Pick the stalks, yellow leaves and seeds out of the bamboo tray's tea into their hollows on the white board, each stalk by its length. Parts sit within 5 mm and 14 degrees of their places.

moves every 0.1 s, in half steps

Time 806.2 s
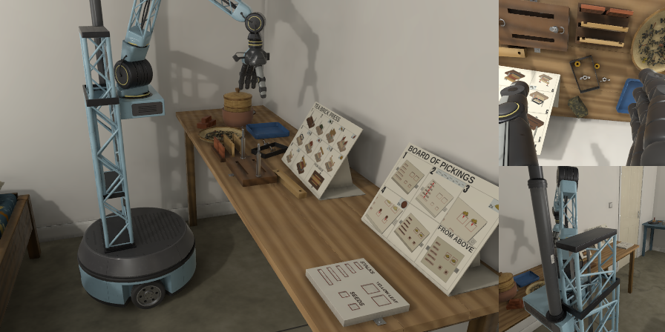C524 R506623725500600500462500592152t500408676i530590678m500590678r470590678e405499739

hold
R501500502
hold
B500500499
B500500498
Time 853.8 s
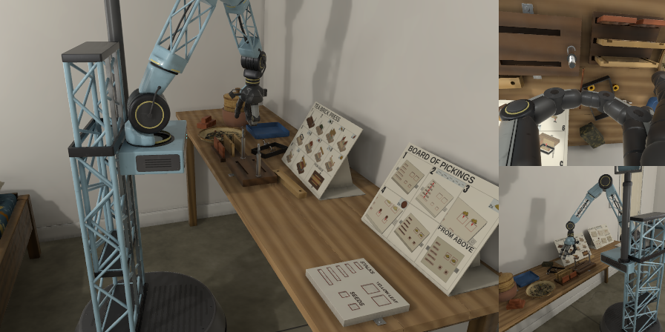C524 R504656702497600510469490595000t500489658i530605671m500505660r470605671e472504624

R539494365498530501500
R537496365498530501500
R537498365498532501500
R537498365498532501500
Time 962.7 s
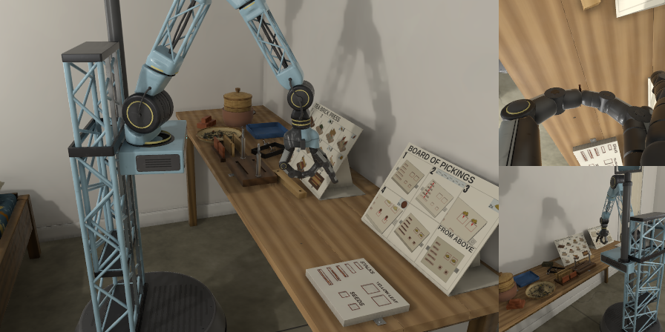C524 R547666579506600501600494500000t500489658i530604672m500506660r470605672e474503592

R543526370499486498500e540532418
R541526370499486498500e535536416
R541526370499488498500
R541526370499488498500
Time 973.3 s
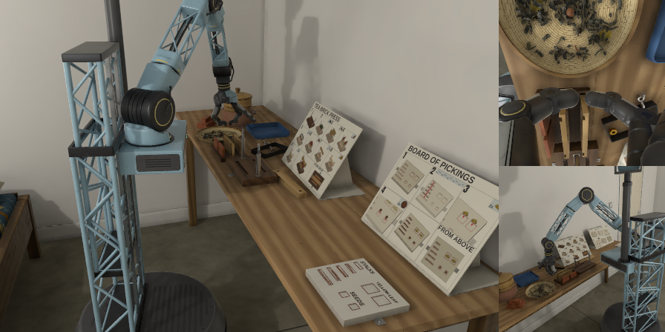C524 R475677768509600502596490528007t500484658i530625657m500514660r470625657e458528684

R484544548e498542544
R489536534e496532532
R493528521
R498514509
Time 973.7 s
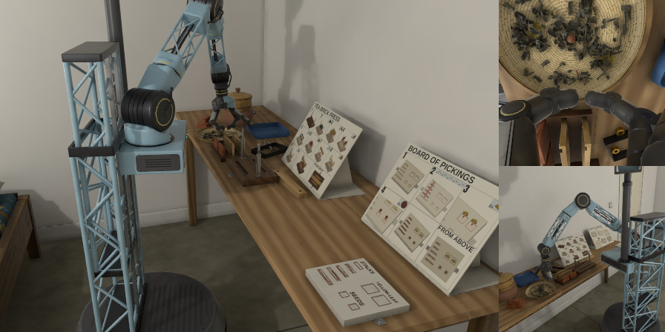C524 R472686776509600503596490528007t500484658i530625657m500514660r470625657e458536692

hold
R499498498
hold
hold
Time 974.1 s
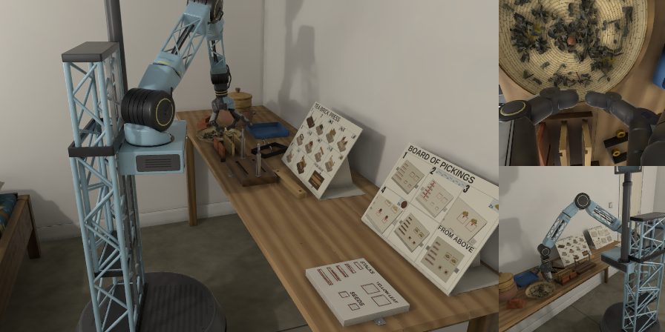C524 R472686776510599503596490528007t500484658i530625657m500514660r470625657e458536692

hold
hold
hold
hold
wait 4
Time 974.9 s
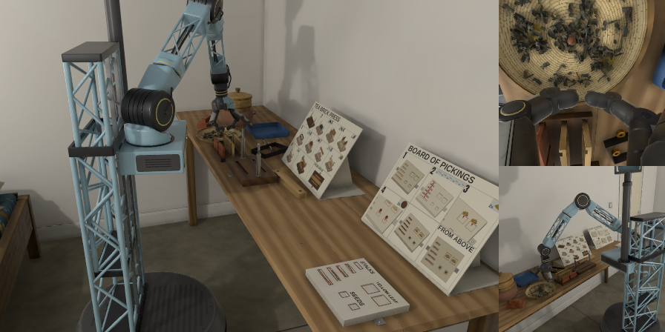C524 R472686776510599503596490528007t500484658i530625657m500514660r470625657e458536692

R500520500501502498500
R501540502501502496500
R499550502501502496500
R501544502
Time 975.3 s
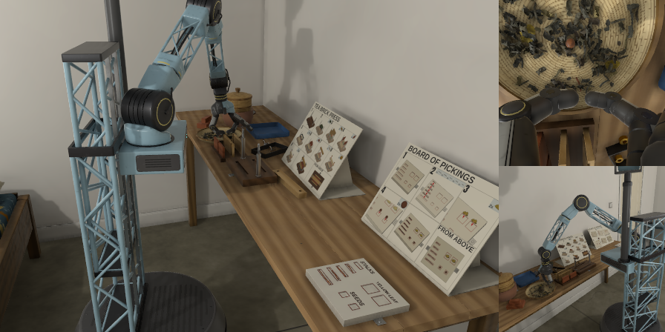C524 R472693777512599504596488527007t500484658i530625657m500514660r470625657e456540696

R499532498
R501524498
R502516499
R500512500
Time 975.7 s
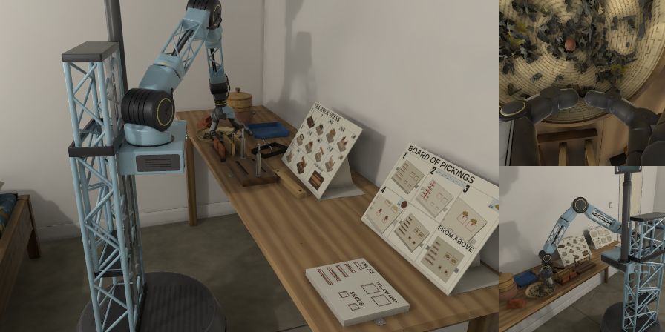C524 R472698777512599504596487526007t500484658i530625657m500514660r470625657e456543698

R500508500
R499508498
hold
hold
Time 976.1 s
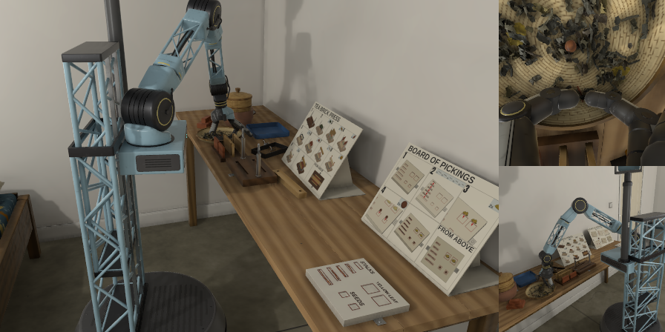C524 R472699777512599504596487526007t500484657i530625657m500514660r470625657e456543699

hold
hold
Rt500499501
hold
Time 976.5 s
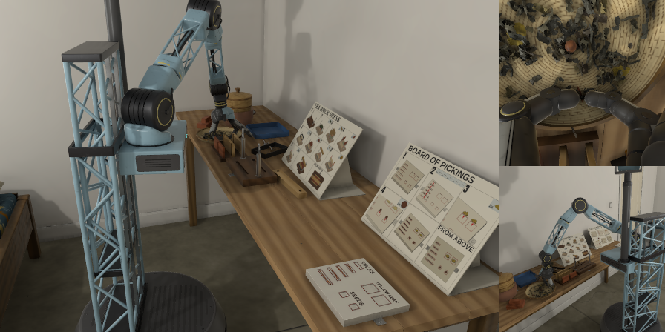C524 R472699777512599504596487526007t500484657i530625657m500514660r470625657e456544699

hold
hold
Rt500498501
hold
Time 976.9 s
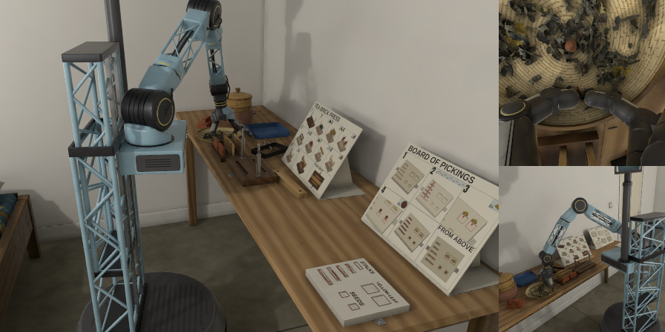C524 R472699777512599504596487526007t500484657i530625657m500514660r470625657e456544699

hold
Rt500498502
Rt500503501m500496500
Rt500504501m500495500
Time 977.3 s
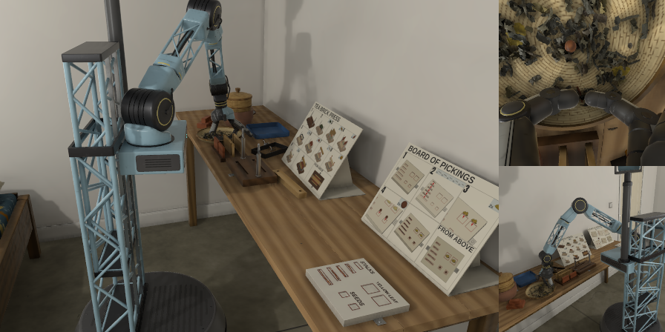C524 R472699777512599504596487526006t500484657i530625657m500513660r470625657e456544699

hold
Rt500504500m500495500
Rm500495500
Rt500503501m500495500
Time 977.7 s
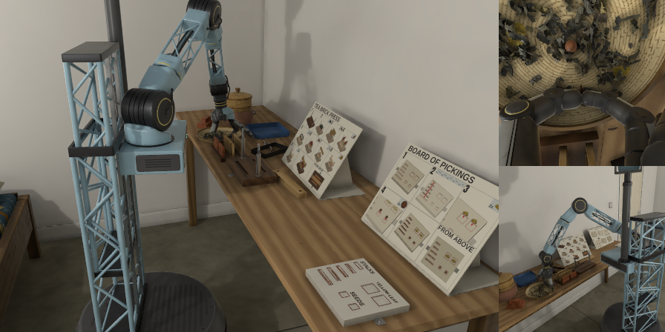C524 R472699777512599504596487526000t500488657i530625657m500509661r470625657e456544699

Rt500499500m500498499
Rt500502499i500497503m500495497r500497503
Rt500504498i500493506m500492495r500493506
Ri500493506r500493506
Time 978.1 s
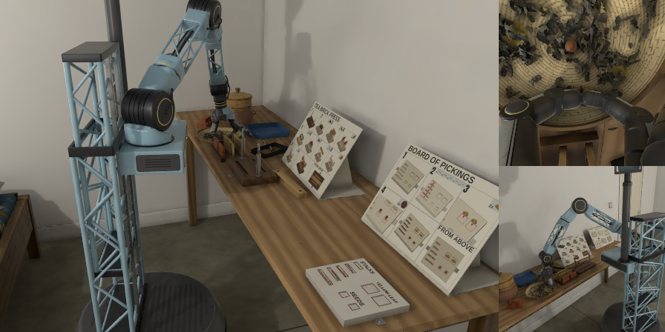C524 R472699777512599504596487526000t500489657i530622659m500508661r470622659e456544699

R500498500i500492506r500492506
R500492500i500492506r500492506
R500484500i500492506r500492506
R500478500i500492505r500492505
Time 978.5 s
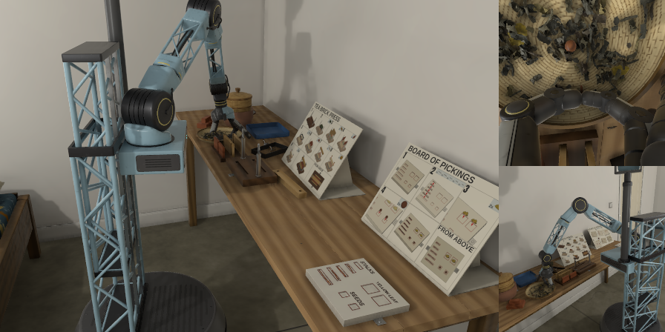C524 R472698777512599504596487526000t500489658i530612667m500508661r470612667e456543698

R499470498i500492505r500492505
R499462498i500492505r500492505
R504462493i500492505r500492504
R508468483i500493503
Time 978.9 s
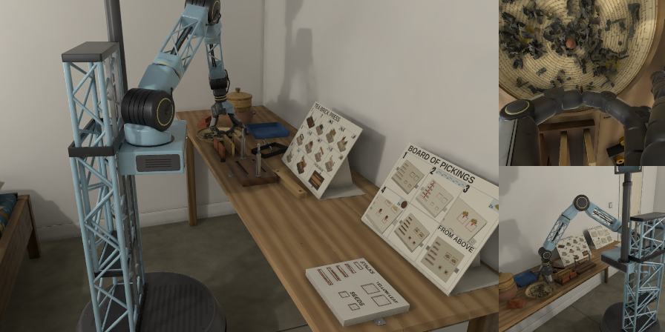C524 R472691776512599504596487527000t500489658i530603673m500508661r470602673e455538695

R509480481i500496502r500496502
Ri500497501r500495502
Ri500496502
hold
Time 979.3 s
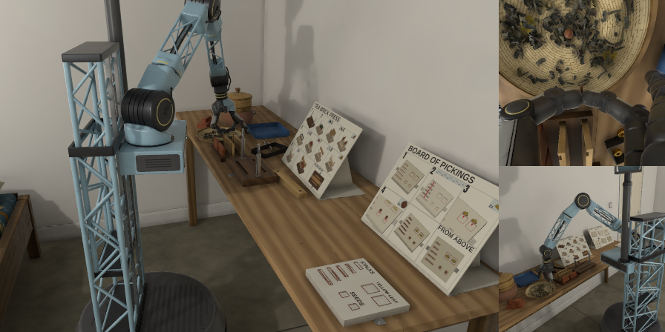C524 R473689774512599504596487526000t500489658i530597675m500508661r470596676e456536693

hold
hold
hold
hold
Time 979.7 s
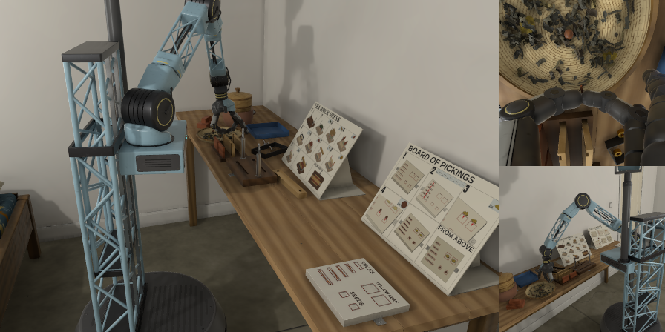C524 R473689774512599504596487526000t500489658i530595677m500508661r470595676e456536693

hold
hold
hold
hold
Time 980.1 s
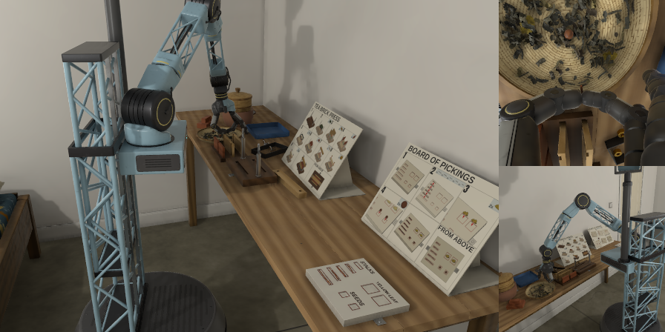C524 R473689774512599504596487526000t500489658i530595677m500508661r470595676e456536693

hold
hold
hold
hold
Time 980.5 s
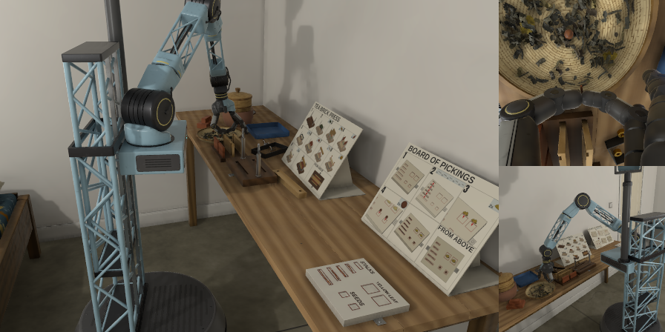C524 R473689774512599504596487526000t500489658i530595677m500508661r470595676e456536693

hold
hold
hold
hold
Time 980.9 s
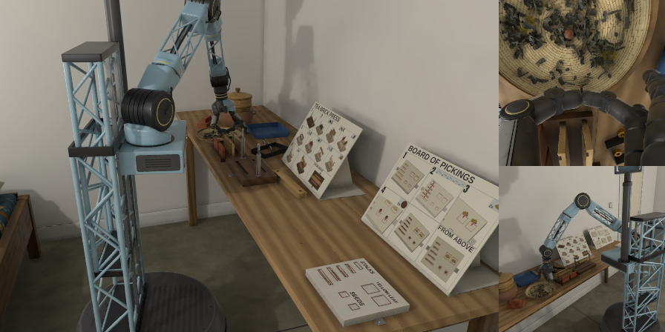C524 R473689774512599504596487526000t500489658i530595677m500508661r470595676e456536693

hold
R502478493t500503498m500493496
R505456486i500500499r500501500
R515442463t500503499i500502499m500494497r500502499
